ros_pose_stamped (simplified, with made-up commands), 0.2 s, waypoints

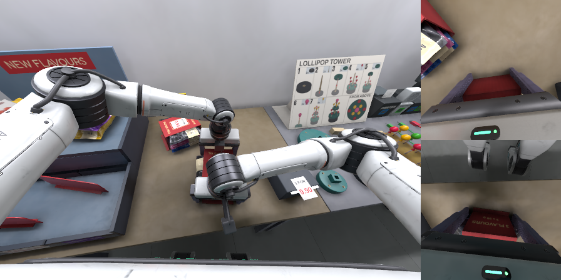R 309 -23 781, 13 0 -99, 2 100 0, 128. L 485 -26 777, 8 -1 -100, -2 -100 0, 109. Base. Camera 148 1 1280, 65 1 -76, 1 -100 0
right_pose: {position: {x: 0.3087, y: -0.0228, z: 0.7807}, orientation: {x: 0.009, y: 0.998, z: 0.002, w: 0.065}}
right_gripper: {position: 0.1279}
left_pose: {position: {x: 0.4848, y: -0.0261, z: 0.7775}, orientation: {x: 0.999, y: -0.011, z: 0.042, w: 0.002}}
left_gripper: {position: 0.1094}
base: {forward: 0.0000, left: 0.0000, turn_left: 0.000}

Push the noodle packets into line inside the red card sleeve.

right_pose: {position: {x: 0.3046, y: -0.0259, z: 0.7786}, orientation: {x: 0.010, y: 0.998, z: -0.001, w: 0.063}}
right_gripper: {position: 0.1280}
left_pose: {position: {x: 0.4845, y: -0.0266, z: 0.7772}, orientation: {x: 0.999, y: -0.012, z: 0.044, w: 0.002}}
left_gripper: {position: 0.1056}
